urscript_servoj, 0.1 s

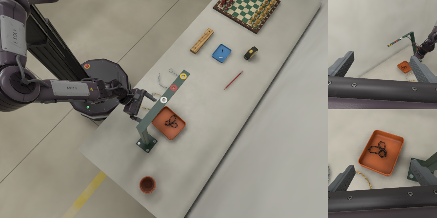R joints 45 86 -106 107 16 -37 -77, 408 -478 132, 64 -29 -71, -41 -91 1, 110. L joints 4 54 4 138 -43 17 -134, 405 57 546, 30 -95 -7, -87 -25 -42, 110. Torso joints 853. Camera 411 -756 1000, 7 31 -95, 99 -13 3
servoj([0.7769, 1.5092, -1.8493, 1.8698, 0.2798, -0.6496, -1.3497]) # right
rq_move(0) # right
servoj([0.0769, 0.9426, 0.0752, 2.4074, -0.7549, 0.2998, -2.3421]) # left
rq_move(0) # left
set_torso([0.853])

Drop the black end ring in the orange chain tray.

halt
